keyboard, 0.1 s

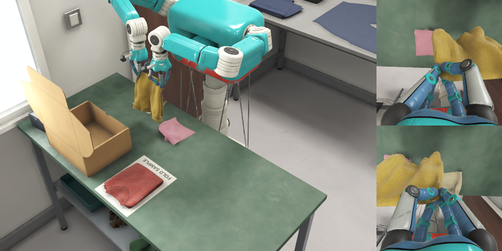R -238 1008 1555, -4 100 -4, -6 3 100, 1, tips 0 -12 120, 6 0 127, 0 2 126, -6 0 123. L -141 1007 1467, -4 100 -4, -100 -4 -6, 4, tips 0 13 119, 4 0 127, 0 -4 126, -6 0 124. Base. Camera 1257, -2 64 76, 100 3 0

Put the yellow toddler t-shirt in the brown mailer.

R> a1 s1 x1 L> a1 s1 x4 B 1 0 -0.1
